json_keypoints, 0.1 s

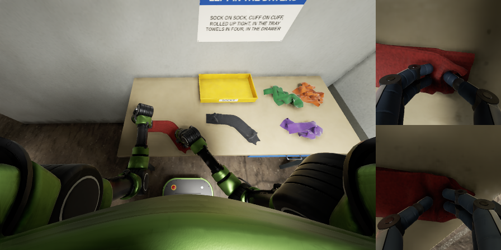R 391 27 840, 2 -5 -100, -65 -76 3, 15, tips 0 -17 144, 12 15 146, -12 15 146. L 513 282 841, 12 -7 -99, 3 100 -7, 16, tips 0 17 144, 12 -16 145, -12 -17 146. Base. Head 0 63. Camera 96 1 1674, 45 0 -89, 0 -100 0
{"right": {"points": [389.6, 33.9, 959.7, 402.9, 40.8, 839.3, 380.1, 13.9, 840.4], "thumb": [0.0, -17.4, 144.4], "index": [11.5, 14.8, 146.2], "middle": [-11.5, 15.0, 145.7]}, "left": {"points": [499.0, 290.8, 959.9, 513.8, 300.5, 839.8, 512.8, 264.1, 842.3], "thumb": [0.0, 16.9, 144.2], "index": [11.5, -16.4, 145.5], "middle": [-11.5, -16.9, 146.5]}, "base": [0.0, 0.0, 0.000], "head": [0.000, 1.100]}

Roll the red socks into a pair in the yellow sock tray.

{"right": {"points": [387.4, 31.2, 959.3, 410.6, 49.7, 838.5, 368.0, -0.5, 840.5], "thumb": [0.0, -33.5, 145.2], "index": [11.5, 29.6, 146.5], "middle": [-11.5, 33.1, 146.1]}, "left": {"points": [499.7, 295.1, 959.8, 515.0, 319.8, 838.7, 513.2, 253.4, 843.2], "thumb": [0.0, 32.5, 145.6], "index": [11.5, -31.0, 146.9], "middle": [-11.5, -31.0, 146.8]}, "head": [0.001, 1.099]}
